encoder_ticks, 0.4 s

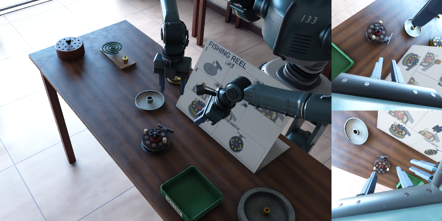R joints 107 31 -106 92 -76 82 18, 489 -130 222, 0 0 -100, -64 77 0, 54. L joints 93 27 -107 106 -99 42 -154, 448 -31 143, 19 -50 -84, -85 -51 11, 22. Torso joints 435. Base. Camera 1029 544 949, -44 -58 -69, -80 60 0
3261,2403,843,3097,1185,2987,2252,54,3109,2357,829,3259,918,2528,296,22,435,0,0,2048

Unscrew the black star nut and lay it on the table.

3230,2356,797,3000,1186,2936,2718,54,2984,2256,793,3113,782,2385,210,22,435,0,0,2048
